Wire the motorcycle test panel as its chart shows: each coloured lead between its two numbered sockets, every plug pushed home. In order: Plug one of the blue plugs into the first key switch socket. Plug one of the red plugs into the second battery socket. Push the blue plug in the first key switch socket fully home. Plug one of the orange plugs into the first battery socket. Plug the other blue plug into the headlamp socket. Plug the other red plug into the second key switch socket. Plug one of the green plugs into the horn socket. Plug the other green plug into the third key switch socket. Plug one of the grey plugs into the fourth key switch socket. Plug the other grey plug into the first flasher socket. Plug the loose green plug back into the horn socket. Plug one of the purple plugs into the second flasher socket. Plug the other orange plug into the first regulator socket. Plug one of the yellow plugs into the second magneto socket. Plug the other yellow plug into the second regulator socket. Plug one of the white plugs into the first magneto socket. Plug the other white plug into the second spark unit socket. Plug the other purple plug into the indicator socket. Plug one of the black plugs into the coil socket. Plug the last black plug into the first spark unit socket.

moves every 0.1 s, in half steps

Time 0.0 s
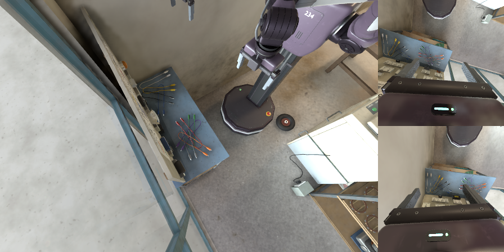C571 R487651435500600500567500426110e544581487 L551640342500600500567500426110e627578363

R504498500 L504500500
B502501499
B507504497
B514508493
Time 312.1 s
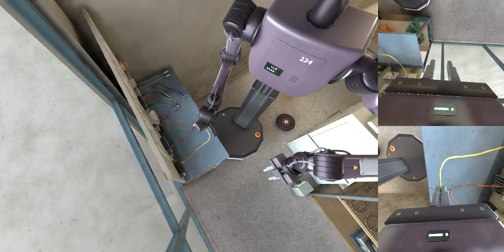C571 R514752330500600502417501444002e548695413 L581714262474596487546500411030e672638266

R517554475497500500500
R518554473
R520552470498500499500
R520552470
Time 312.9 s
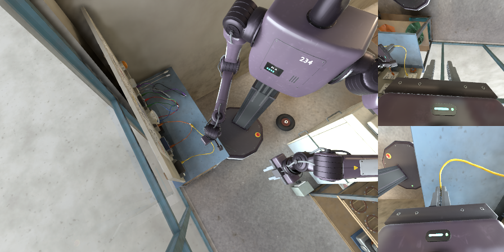C571 R522774317500600501417501444002e546698400 L582714262474596487546500411030e672638266

R509530489
R506524495
R501514498
hold
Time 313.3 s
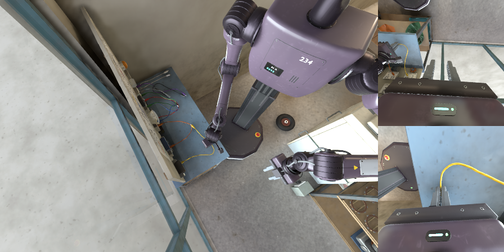C571 R524781314500600501417500444002e546698397 L582714262474596487546500411030e672638266

hold
hold
R500498503500500500522
hold
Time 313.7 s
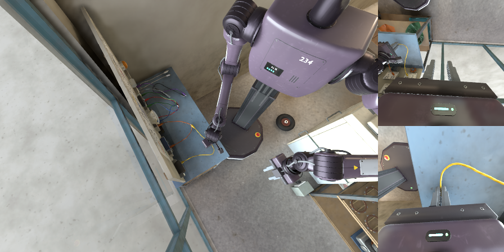C571 R524781314500600501417500444002e547698397 L582714262474596487546500411030e672638266

hold
hold
R500500503
hold
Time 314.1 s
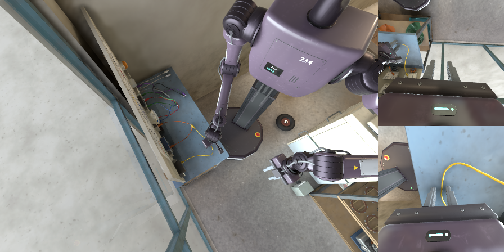C571 R524781314500600501417500444024e546698397 L582714262474596487546500411030e672638266

hold
hold
R499488502
R500468500
R502452497500500500506
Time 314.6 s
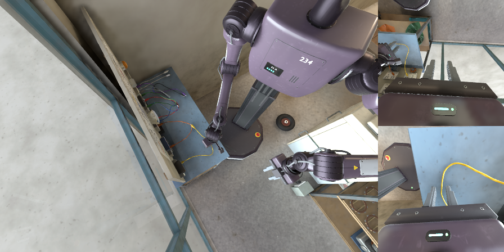C571 R524776313500600501417500444024e546698397 L582714262474596487546500411030e672638266

R507442490
R509446489
R507460490
R505478496
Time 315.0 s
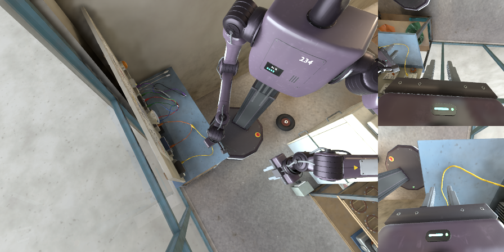C571 R526766311500600501417500444030e544698398 L582714262474596487546500411030e672638266

hold
R499498502
hold
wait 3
R483488519508496506488
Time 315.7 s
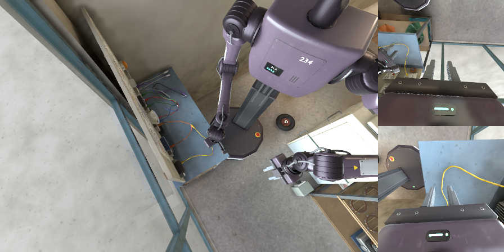C571 R525766311500600502417501444030e544698398 L582714262474596487546500411030e672638266

R463478542519492515500
R440472565530490523500
R425474581538488529500e402486513
R417492588543484533500
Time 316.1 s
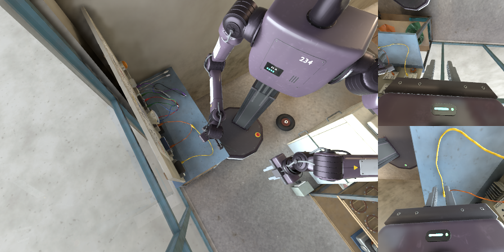C571 R514761323483596521421499438018e527696402 L581714263474596487546500411030e672638266

R420512587543484533500
R434534573532490527500
R454550550521494519500
R478548529511496509500
